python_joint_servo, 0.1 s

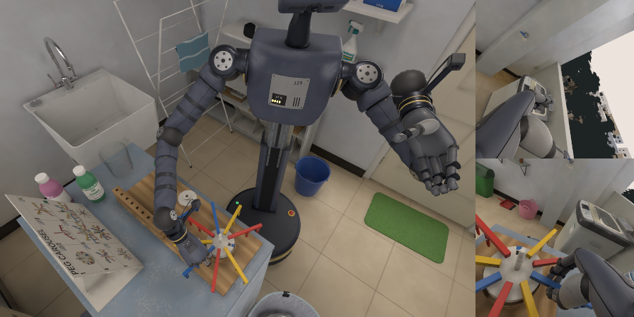R joints 39 34 -45 68 82 -60 -42, 568 -190 89, -15 11 -98, 57 82 0, 8, tips 14 35 124, 24 58 126, 6 59 125, -10 43 56, -22 42 51. L joints 57 41 -12 139 28 -103 145, 515 247 657, 85 -52 4, -50 -80 34, 96, tips 15 12 123, 21 -106 124, 4 -106 125, -13 -107 122, -28 -104 102. Torso joints 918. Base. Camera 876 -25 1003, -64 -12 -76, -21 98 2
right.servo_j([0.677, 0.590, -0.792, 1.191, 1.429, -1.049, -0.740])
right.gripper.move(0.008)
right.move_thumb(0.014, 0.035, 0.124)
right.move_index(0.024, 0.058, 0.126)
right.move_middle(0.006, 0.059, 0.125)
right.move_ring(-0.010, 0.043, 0.056)
right.move_little(-0.022, 0.042, 0.051)
left.servo_j([0.993, 0.723, -0.214, 2.423, 0.493, -1.794, 2.530])
left.gripper.move(0.096)
left.move_thumb(0.015, 0.012, 0.123)
left.move_index(0.021, -0.106, 0.124)
left.move_middle(0.004, -0.106, 0.125)
left.move_ring(-0.013, -0.107, 0.122)
left.move_little(-0.028, -0.104, 0.102)
torso.move(0.918)
base.move(0.000, 0.000, 0.000)

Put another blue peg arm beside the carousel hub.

right.servo_j([0.679, 0.590, -0.791, 1.190, 1.431, -1.054, -0.738])
right.gripper.move(0.012)
right.move_thumb(0.014, 0.033, 0.124)
right.move_index(0.025, 0.061, 0.126)
right.move_middle(0.006, 0.062, 0.125)
right.move_ring(-0.010, 0.044, 0.056)
